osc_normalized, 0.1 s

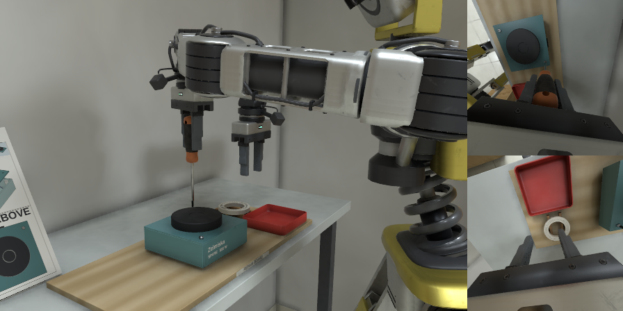R 308 -295 134, 0 0 -100, 45 89 0, 51. L 425 -152 219, 0 0 -100, 64 -77 0, 33. Base. Camera 220 721 368, 13 -97 -19, -99 -13 0

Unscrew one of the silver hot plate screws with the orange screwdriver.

[0.000, 0.000, 0.000, 0.000, 0.000, 0.000, 0.08, 0.001, 0.003, 0.000, -0.006, 0.003, -0.346, 0.58, 0.000, 0.000, 0.000]
